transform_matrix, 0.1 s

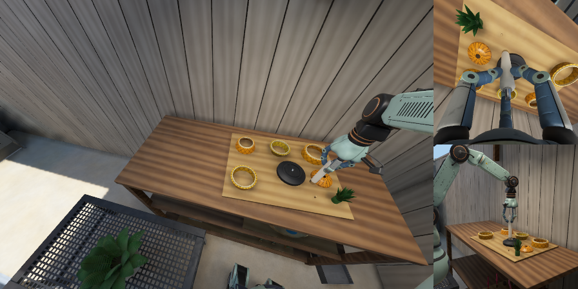R 470 -48 206, 0 0 -100, -10 99 0, 17, tips 0 -14 146, 15 9 146, -16 9 146. Base. Camera 44 238 672, 61 24 -76, 37 -93 0
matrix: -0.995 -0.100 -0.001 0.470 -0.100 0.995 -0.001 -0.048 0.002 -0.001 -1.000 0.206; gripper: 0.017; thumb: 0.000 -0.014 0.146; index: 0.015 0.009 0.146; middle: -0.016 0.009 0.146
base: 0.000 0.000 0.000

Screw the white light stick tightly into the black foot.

matrix: -0.854 -0.520 0.002 0.490 -0.520 0.854 0.000 -0.023 -0.002 -0.001 -1.000 0.213; gripper: 0.002; thumb: 0.000 0.004 0.135; index: -0.010 -0.006 0.129; middle: 0.009 -0.005 0.129
